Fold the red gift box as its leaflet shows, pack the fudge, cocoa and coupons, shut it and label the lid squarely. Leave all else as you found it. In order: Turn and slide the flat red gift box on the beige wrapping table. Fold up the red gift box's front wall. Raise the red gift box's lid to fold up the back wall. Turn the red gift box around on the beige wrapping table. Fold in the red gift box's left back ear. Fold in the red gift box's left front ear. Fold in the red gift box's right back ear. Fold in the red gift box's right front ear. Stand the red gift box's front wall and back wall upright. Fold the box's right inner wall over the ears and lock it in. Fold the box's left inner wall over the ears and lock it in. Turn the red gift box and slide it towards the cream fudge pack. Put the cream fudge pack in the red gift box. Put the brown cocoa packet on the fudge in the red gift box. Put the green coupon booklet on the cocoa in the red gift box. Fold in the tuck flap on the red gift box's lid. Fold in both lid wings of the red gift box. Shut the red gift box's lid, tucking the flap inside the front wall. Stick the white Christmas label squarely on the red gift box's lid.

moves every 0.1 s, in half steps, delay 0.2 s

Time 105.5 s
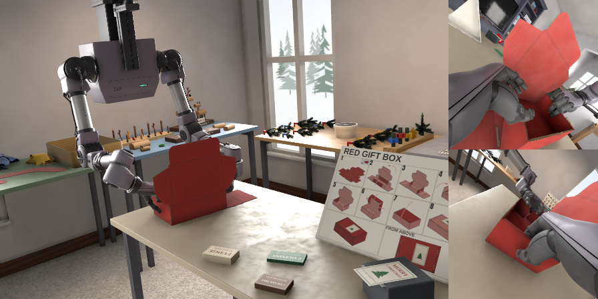C514 R428643627522597509582477552005t515537624i521557625m505558624r488544555l472540551e358598677 L472634656418518446447509584043t516482624i523423626m505425625r489460566l473462560e451599760

R500504514495502525500m500486493l500501500 Lt497501500m500497501
Rt505532484r500500501
hold
Lt497502500
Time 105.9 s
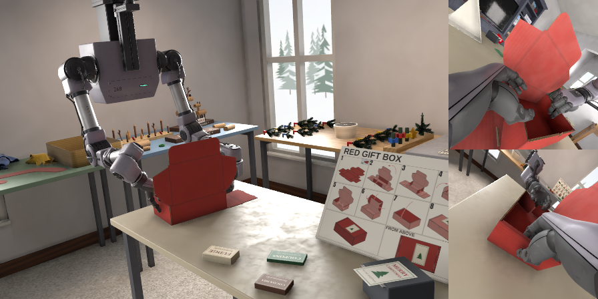C514 R428643629506600502585493552004t514538624i521557625m505557624r488543556l472540551e365598681 L472634656418518446447509584044t515482624i523423626m505423625r489460566l473462560e451599760

hold
hold
R500504500 L512484513501502494500t497504500i500499500m500497500
R506504497500498502500 L528466525502506484500
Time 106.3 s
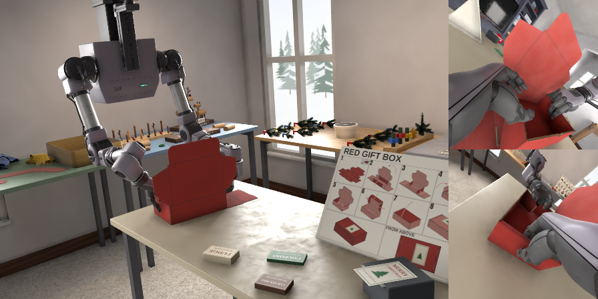C514 R428643629506600503585494552004t514538624i521557625m505557624r488543556l472540551e366597681 L472634656418518446447509584045t515483624i523423626m505423626r489460566l473462560e451599760

R511504494500496502500 L545466536503508475500t500502500i500499500m500499500
R517504490500494502500 L556480539504510469500t502500500m500501500
R518504487500494502500 L560488542506512467500t502499500
R519504489500494500500 L562490544505512465500
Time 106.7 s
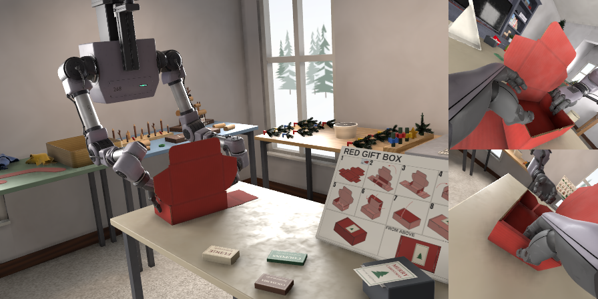C514 R430643628505600503584494554004t515538624i521557625m505557624r488543556l472540551e368596678 L480629663419533451454515587049t513486624i523422626m505421626r489460566l473462560e457598766

R517504490500494500500 L559492547503512465500
R517504490500492500500 L559492547503512465500
R519504489500492502500 L559492545505512465500
R519504489500494502500 L556492541505512465500
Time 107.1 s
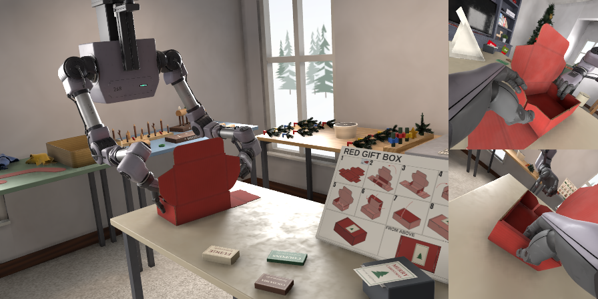C514 R433643625505600503582494557004t515538624i521557625m505557624r488543556l472540551e371595676 L492628672425552458465522591049t514485624i523422626m505421626r489460566l473462560e465595771

R519504489500494500500 L551496537503512465500
R517504490500494500500 L545498532501510466500
R517504490500494500500 L533504522497508466500
R519504489500492502500 L524510515495508466500
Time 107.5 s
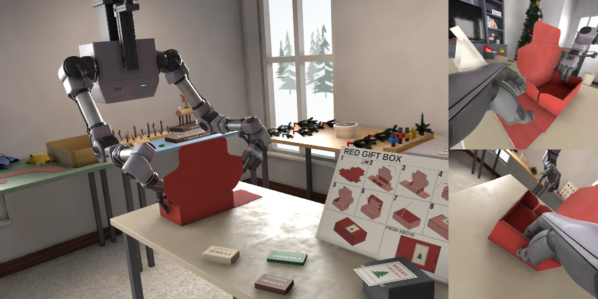C514 R437643623505600503579494561004t515538624i521557625m505557624r488543556l472540551e375592671 L505627681440573467481527594048t515485624i523422626m505421626r489460566l473462560e475589777

R519504489500492502500t505533483l500500499 L515514506493508467500
R519504489500492500500 L512514500491508465500
R519504489500494500500 L510516499491508465500
R517504490500494500500 L508516499491508467500
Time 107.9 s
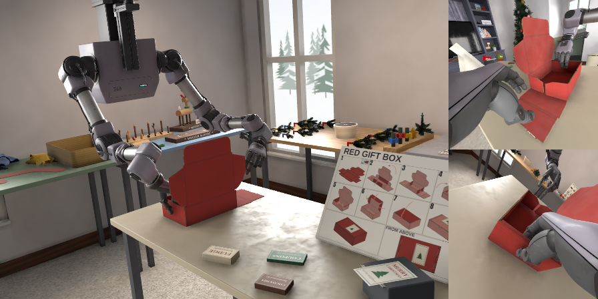C514 R441643621504600504575494566004t515538624i521557625m505557624r488543556l472540551e380588666 L510630683459584466494535593048t515485624i523422626m505421626r489460566l473462560e474589779

R519504489500494500500 L510516499491508465500
R519504489500492500500m500488495 L510518499491508465500
R521504489500492502500 L510518499491508465500
R519504489500494502500 L508516499491508467500
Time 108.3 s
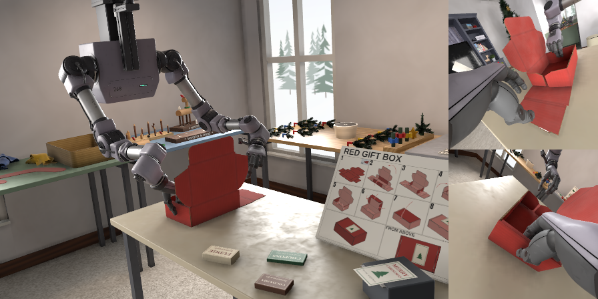C514 R445643618504600504572494569004t515538624i521557625m505557624r488543556l472540550e384585662 L513634682479590462509541591048t515485624i523422626m505421626r489460566l473462560e472590779

R511504494500496500500 L506510501495504478500
hold
hold
L500500500
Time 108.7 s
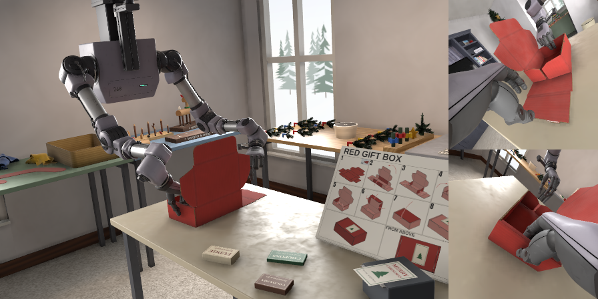C514 R447643617504600504570494571004t515538624i521557625m505557624r488543556l472540550e387581659 L515636682492591459519542589048t515485624i523422626m505421626r489460566l473462560e470591780

B500501500
B497508497
B491520492
B485534486
B480546482
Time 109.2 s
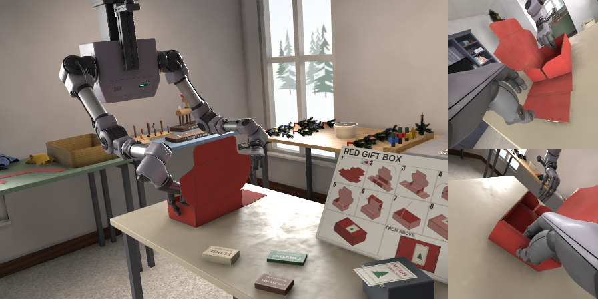C514 R448643618504600504571495571004t515538624i521557625m505556624r488543556l472540550e388581662 L515636683491591459520542588048t515485624i523422626m505421626r489460566l473462560e472591782

B477553479
B477555478
B479550480
B481544482
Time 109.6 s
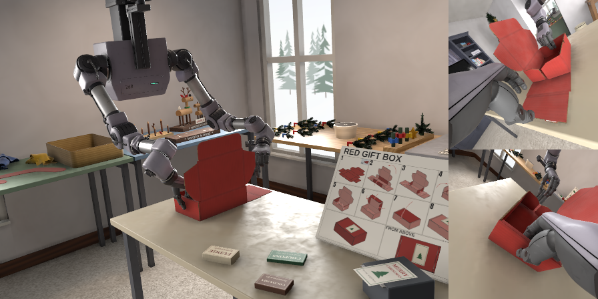C514 R453643636505600504574494566004t515538624i521557625m505556624r488543556l472540550e394581682 L524636696489591460525542587048t515485624i523422626m505421626r489460566l473462560e486591797

B486532487
B492518492
hold
hold
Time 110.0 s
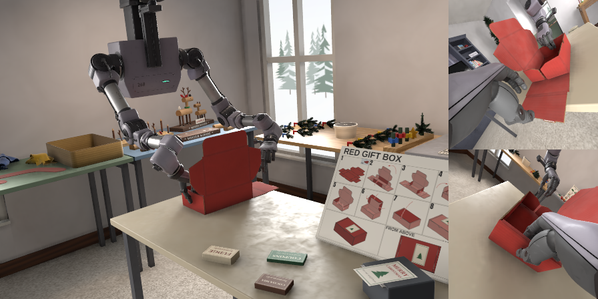C514 R456643647505600503577494563004t515538624i521557625m505556624r488543556l472540550e400581696 L530636705487591460529542586048t515485624i523422626m505421626r489460566l473462560e496591807

hold
hold
hold
hold
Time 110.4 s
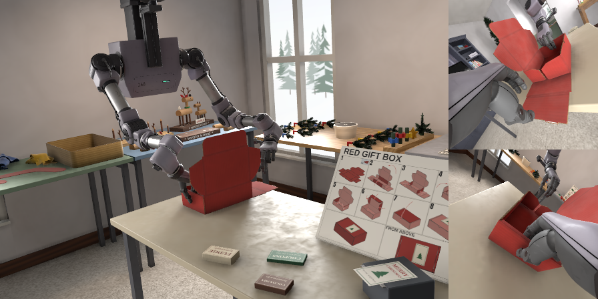C514 R456643647505600504577494563004t515538624i521557625m505557624r488543556l472540550e400581695 L529636704487591460529542586048t515485624i523422626m505421626r489460566l473462560e496591806

R505502503491500511500 L502500502
R507504507485500520500 L505500503
R507504507488500518500 L505500505
hold
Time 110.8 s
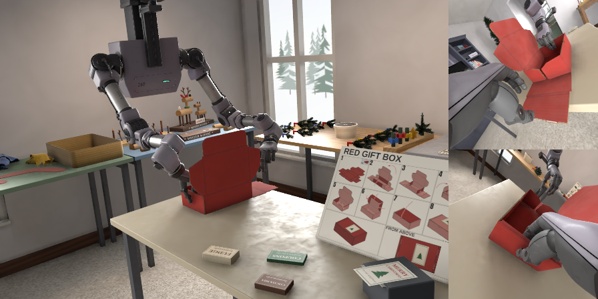C514 R456643647498600498577503563004t515538624i521557625m505556624r488543556l472540550e403581698 L530636704487591460529542586048t515485624i523422626m505421626r489460566l473462560e496591806

R498504500498500502500
hold
hold
hold
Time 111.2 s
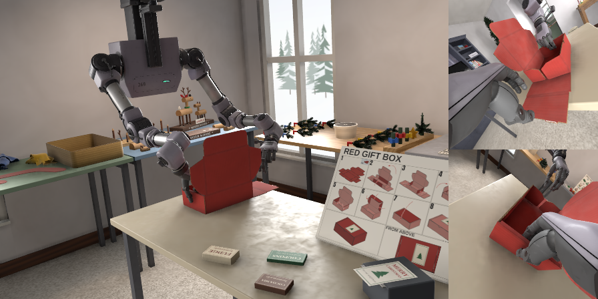C514 R457643647495600496577506563003t515538624i521557624m505556624r488543556l472540550e404581699 L530636705487591460529542586048t515485624i523422626m505421626r489460566l473462560e497591807

hold
L498498500
hold
L500500500
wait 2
L512536500492512503500
Rt504534482m500489495 L524570501485522506500
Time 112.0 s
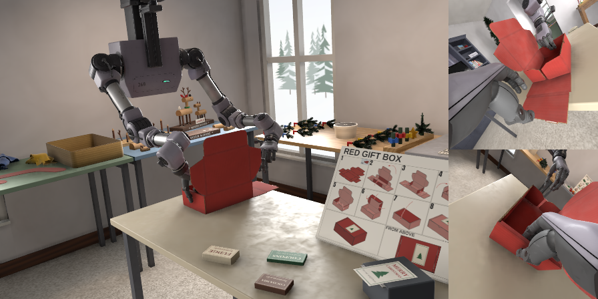C514 R457643647495600496577506563003t515538624i521557624m505556624r488543556l472540550e404581699 L530636704487591460529542586048t515485624i523422626m505421626r489460566l473462560e497591807

L524572499481526509500
L514560498483526508500
L497542494485526508500
L483526490489524506500
